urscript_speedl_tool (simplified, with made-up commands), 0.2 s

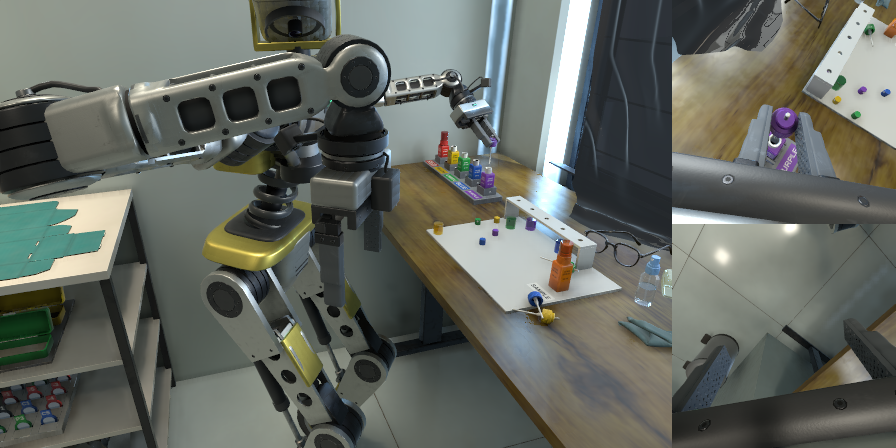R 12 282 471, 0 100 0, 38 0 92, 110. L 411 400 1309, 46 65 -61, -79 0 -61, 24. Base. Camera 569, -2 44 90, 100 3 0

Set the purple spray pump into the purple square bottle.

right: speedl(in_tool([0.000, 0.000, 0.000, 0.00, 0.00, 0.00]), a=5)
right: rq_move(0)
left: speedl(in_tool([-0.035, 0.005, 0.029, 0.00, 0.00, 0.00]), a=5)
left: rq_move(253)
set_base([0.000, 0.000, 0.00])
